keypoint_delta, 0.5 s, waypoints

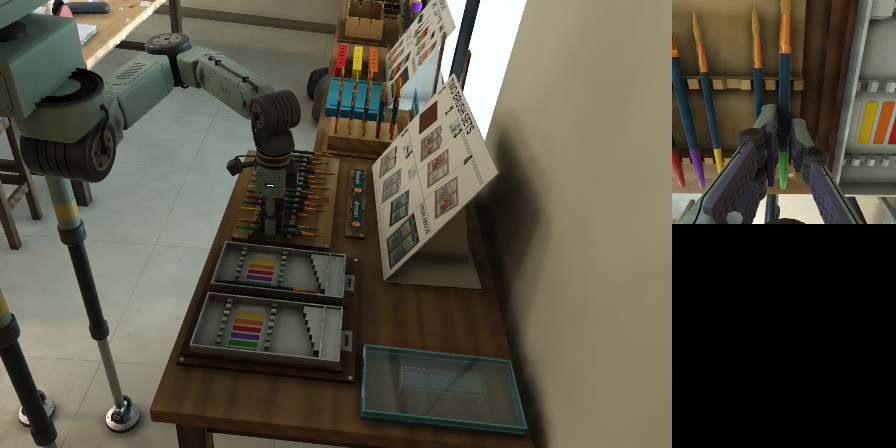R -66 676 866, -1 100 0, -5 0 -100, 11. Base. Camera 1517, 6 61 79, 100 -10 0

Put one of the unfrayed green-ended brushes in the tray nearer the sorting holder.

R500502499500500491501500513
